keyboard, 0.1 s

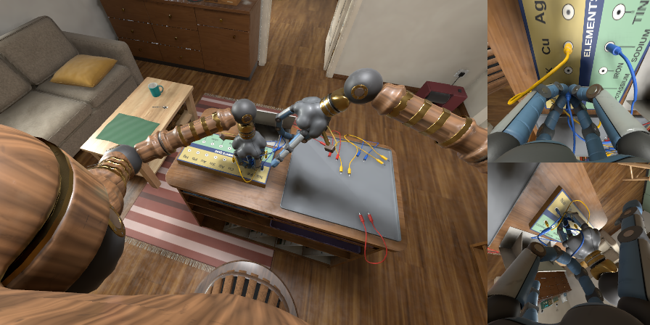R 134 543 478, -54 82 18, -78 -57 25, 0, tips 0 -8 164, 129 0 171, 0 7 164, -115 0 177. L 36 742 488, 13 99 -6, -45 11 88, 9, tips 0 13 180, 14 0 181, 0 -16 180, -14 0 181. Base. Camera 811, 0 83 55, 100 0 0

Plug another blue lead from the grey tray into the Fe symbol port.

L> x9 thumb 0 -12 -8 index -15 0 -12 middle 0 15 -12 ring 15 0 -12
